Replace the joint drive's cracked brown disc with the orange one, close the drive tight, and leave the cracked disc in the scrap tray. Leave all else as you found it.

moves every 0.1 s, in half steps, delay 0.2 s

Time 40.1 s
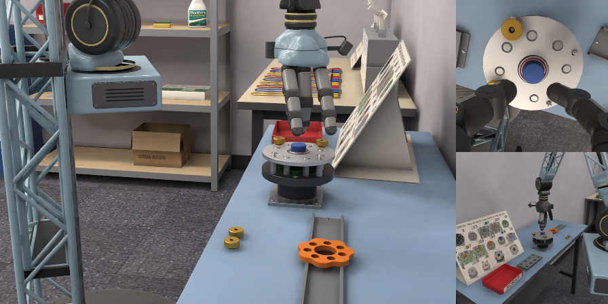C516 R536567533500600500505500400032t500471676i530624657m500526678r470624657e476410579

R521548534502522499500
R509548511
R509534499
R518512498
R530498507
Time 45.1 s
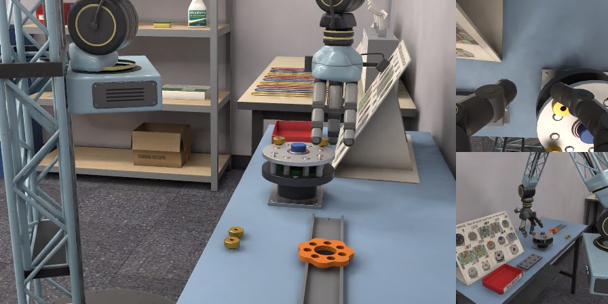C516 R556576548500600500480500402031t500471676i530624657m500526678r470624657e493417587

R463502490m500507502
R454500486m500508503
R449502482m500511504
R451504481m500517506
R462506481m500522507
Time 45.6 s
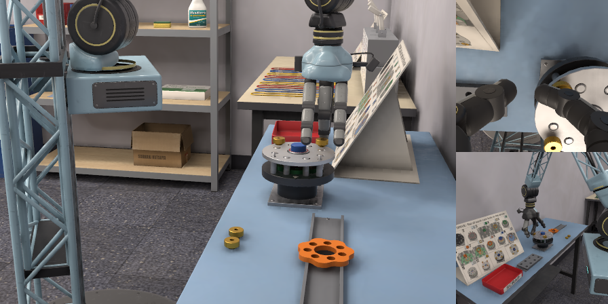C516 R550576547501600500481500402018t500471676i530624657m500512673r470624657e490415587

R483504484m500524506
R506502491m500513502
R524498502m500499499
R536496513m500493499e513506502
R542494519m500493499
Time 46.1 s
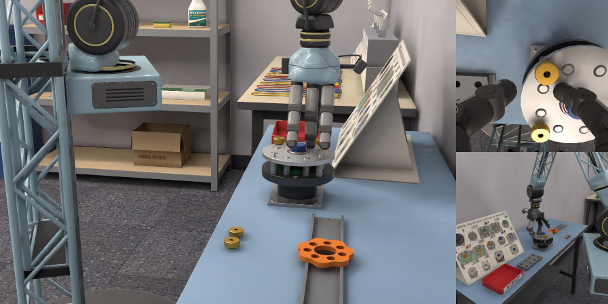C516 R544576544500600500480500402040t500471676i530624657m500534680r470624657e488414584

R550496521m500489498
R549500522m500482496
R536502520m500475495
R514502515m500473494
R496502505m500483496
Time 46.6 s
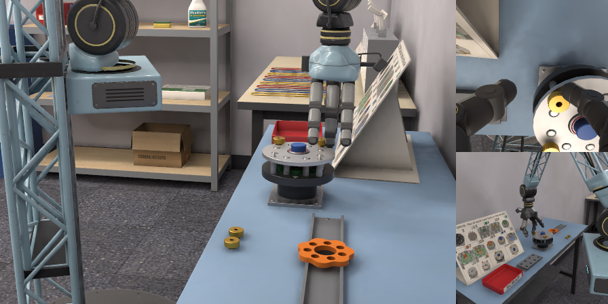C516 R555576547500600500480500402044t500471676i530624657m500538680r470624657e492417586

R479504496m500500501
R463502490m500507502
R454500486m500509502
R446500481m500512503
R451504481m500517506
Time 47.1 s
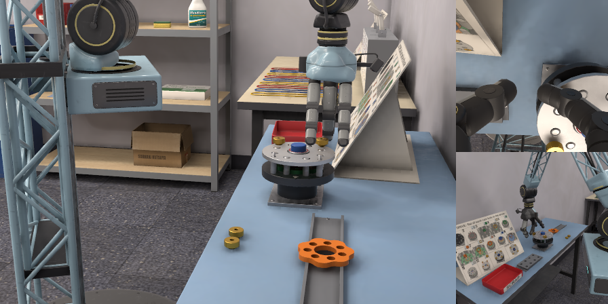C516 R552576547500600500481500402020t500471676i530624657m500515674r470624657e491416586

R462506481m500522507
R479504485m500523507
Rm500515503
Rm500499500
Rm500493498
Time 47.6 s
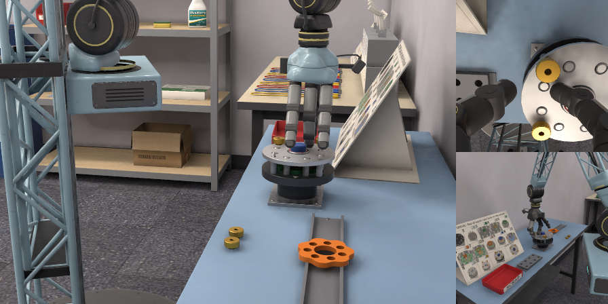C516 R543576544500600500480500402038t500471676i530624657m500533680r470624657e487414584

hold
hold
R509500499m500498500
R519500500
R533498508
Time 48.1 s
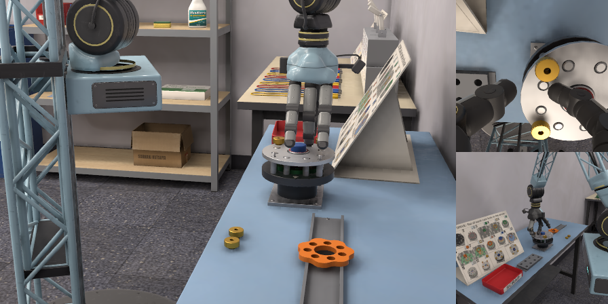C516 R543576544500600500480500402033t500471676i530624657m500528678r470624657e487414584

R540494515
R549494519
R555498520m500488497
R546502521m500479496
R526504519m500474495
